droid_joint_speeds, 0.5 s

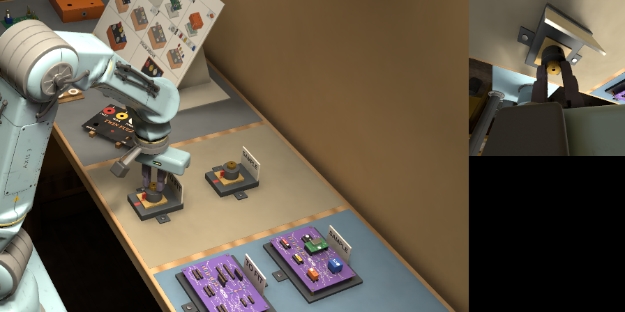R joints 34 10 52 127 -25 55 -29, 396 77 62, 0 0 -100, 63 -78 0, 19. Torso joints 440. Camera -133 -1016 1057, 44 67 -60, 87 -49 9

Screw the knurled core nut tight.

[-0.27, 0.01, -0.29, -0.05, 0.03, 0.01, 1.88, 1.00, 0.002]
